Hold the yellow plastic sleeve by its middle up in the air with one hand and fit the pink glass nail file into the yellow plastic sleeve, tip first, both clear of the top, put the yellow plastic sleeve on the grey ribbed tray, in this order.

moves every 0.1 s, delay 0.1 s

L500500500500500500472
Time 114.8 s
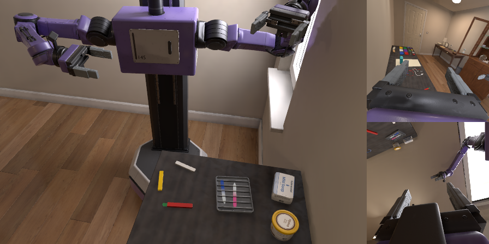C540 R435605445597507477524485596094e336603528 L554570416441507420419495559094e603623520

L497513495502498499500
L494533487506495497500
L491552479509493496500
L489563475510492495500
L488567473511491494500
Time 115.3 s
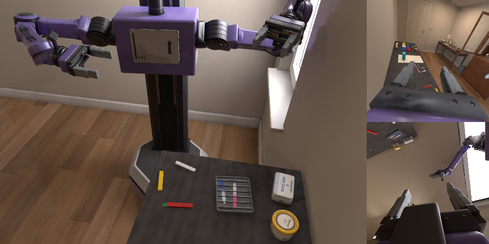C540 R435605445597507477524485596094e336603528 L552583411446515417416494553066e603624521

L488567474511491494500
L488567474511491494500
L488567475511491494500
L488568475512490494500
L488568475512490494500
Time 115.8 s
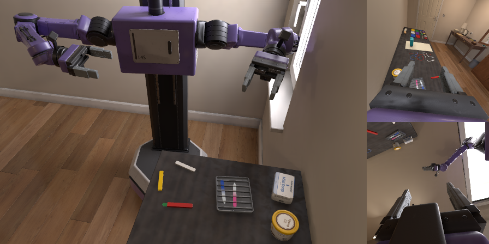C540 R435605445597507477524485596094e336603528 L547610400459532415409493541066e603620518

L488568474512490495500
L488567474511491495500
L488567475511491494500
L488567475511491494500
L488567475511490494500
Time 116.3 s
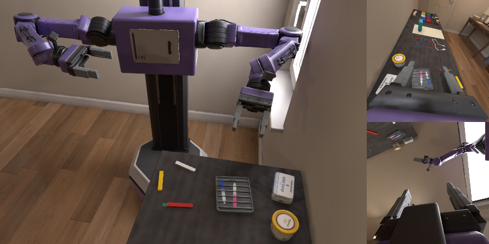C540 R435605445597507477524485596094e336603528 L542637390473548417404495528066e602612506

L489567475511490494500
L489567475511490494500e479485446
L489567476511490494500
L490554481509492495500
L493534488506495497500
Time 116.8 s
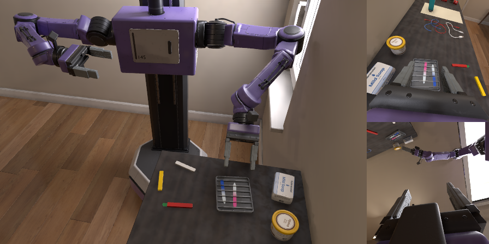C540 R435605444597507477524485596094e336603528 L538663380488562423401499515066e595606486

hold
hold
hold
hold
L500509497500500500460
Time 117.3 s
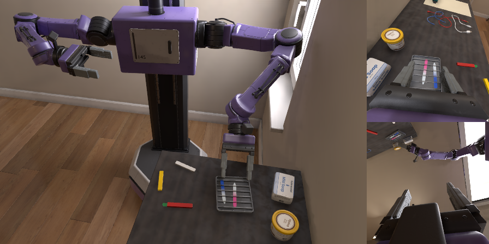C540 R435605445597507477524485596094e336603528 L537667379490564424401500513066e593606483

L501518494500500500460
L501525493500500500466
L501526493
L501524494
L500520495
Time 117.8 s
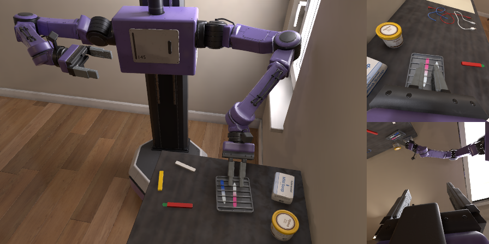C540 R435605444597507477524485596094e336603528 L537675376490564424401500513022e590608479

L500517496
L500514498
L500509499
L500505500
hold
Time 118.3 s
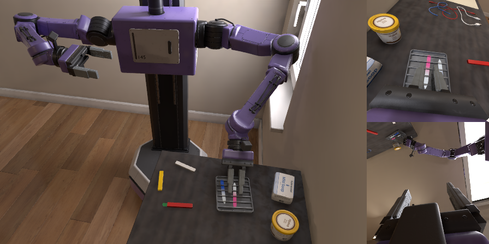C540 R435605444597507477524485596094e336603528 L537681375490564424401500513022e589610477

hold
hold
L500500500500500500478
hold
hold
hold
